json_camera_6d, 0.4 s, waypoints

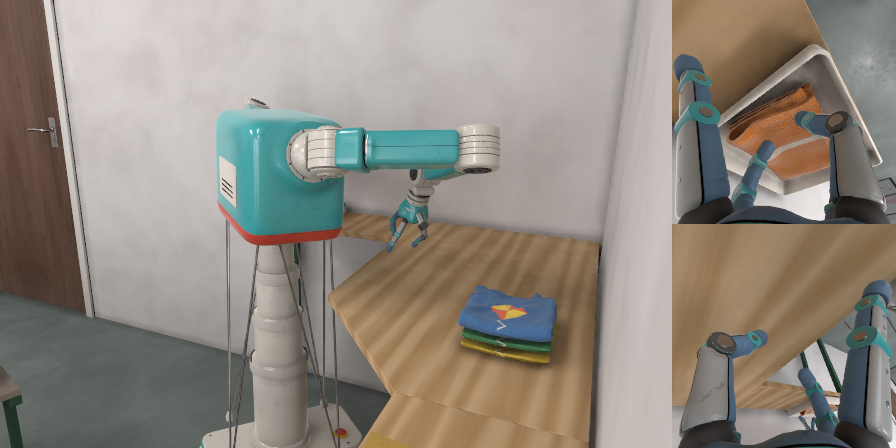R 194 39 1550, -18 80 57, -78 -46 41, 48, tips 0 -31 123, 90 0 114, 0 31 123, -96 0 109. L -58 -84 2043, -11 91 41, -31 36 -88, 33, tips 0 24 123, 91 0 113, 0 -23 123, -93 0 112. Base. Camera 564, 0 -96 -28
{"right": {"position": [0.194, 0.039, 1.550], "rotation": [-0.594, 0.369, -0.715, -0.784, -0.465, 0.411], "gripper": 0.048, "thumb": [0.000, -0.031, 0.123], "index": [0.090, 0.000, 0.114], "middle": [0.000, 0.031, 0.123], "ring": [-0.096, 0.000, 0.109]}, "left": {"position": [-0.058, -0.084, 2.043], "rotation": [0.944, 0.221, -0.245, -0.312, 0.358, -0.880], "gripper": 0.033, "thumb": [0.000, 0.024, 0.123], "index": [0.091, 0.000, 0.113], "middle": [0.000, -0.023, 0.123], "ring": [-0.093, 0.000, 0.112]}, "base": [0.000, 0.000, 0.000]}

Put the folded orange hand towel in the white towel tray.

{"right": {"position": [0.193, 0.040, 1.551], "rotation": [-0.583, 0.376, -0.720, -0.792, -0.460, 0.401], "gripper": 0.048, "thumb": [0.000, -0.031, 0.123], "index": [0.093, 0.000, 0.111], "middle": [0.000, 0.030, 0.123], "ring": [-0.096, 0.000, 0.109]}, "left": {"position": [-0.052, -0.105, 2.064], "rotation": [0.944, 0.222, -0.245, -0.312, 0.358, -0.880], "gripper": 0.043, "thumb": [0.000, 0.028, 0.123], "index": [0.095, 0.000, 0.109], "middle": [0.000, -0.028, 0.123], "ring": [-0.096, 0.000, 0.108]}, "base": [0.000, 0.000, 0.000]}
